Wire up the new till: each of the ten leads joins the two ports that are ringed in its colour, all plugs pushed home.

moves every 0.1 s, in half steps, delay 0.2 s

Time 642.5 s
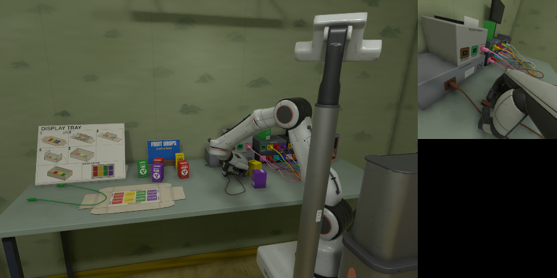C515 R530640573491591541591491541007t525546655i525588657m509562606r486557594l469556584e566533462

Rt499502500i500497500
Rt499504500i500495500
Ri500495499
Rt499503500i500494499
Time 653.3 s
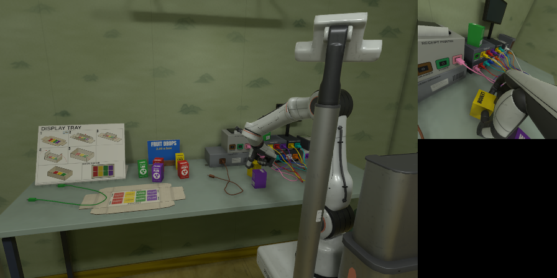C515 R560626567483595527584500554025t524536655i523602658m508562606r486557593l469556585e587524443

Rm500500495r500500496l501501496
Rm501500495r500500496l501501496
Rt501507499i501494498m501500496r500500496
Rt500506499m500500496r500501496l500501497
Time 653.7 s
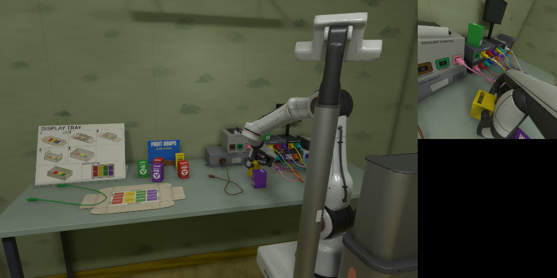C515 R560626567483595527584500554023t524536654i523600657m509561600r486557589l470556580e587524443

Rm500500496r499501496l500501497
Ri501494497m500500496r499501496l500501497
Rm500500496r499501496l500501497
hold
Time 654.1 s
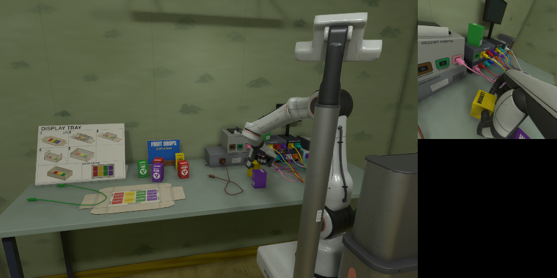C515 R560626567483595527584500554023t524537655i523600657m509562595r486558584l470557576e587524443

Ri501494498m500501497r500502498l500501498
hold
Rm500502498r500502499
R495490504
R486474508
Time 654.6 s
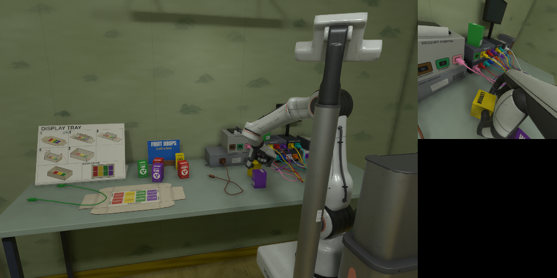C515 R560626567483595527584500554023t524537655i523600656m509562590r486559580l469559573e587524443

R470470520500502500500
R450480533
R437494543500502500500
R432498546500502500500
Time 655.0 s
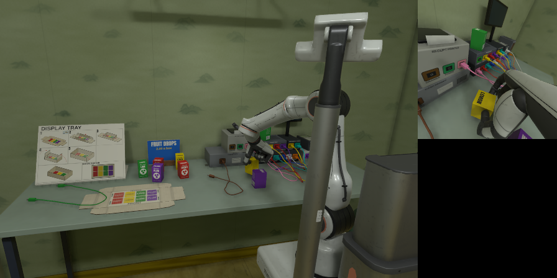C515 R555622570483595527585500553024t524537655i523600656m509564589r486560580l469559572e586524444

R434498545500504500500
R436498544
R443502538501502502500
R455510530
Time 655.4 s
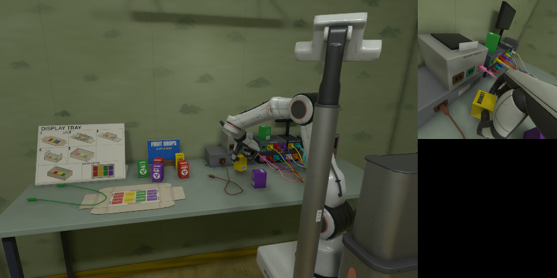C515 R540622580485595527586499551024t524537655i523600656m509564589r486560580l469559572e577528457

R472518519
R489520508
R498514501
R503506498
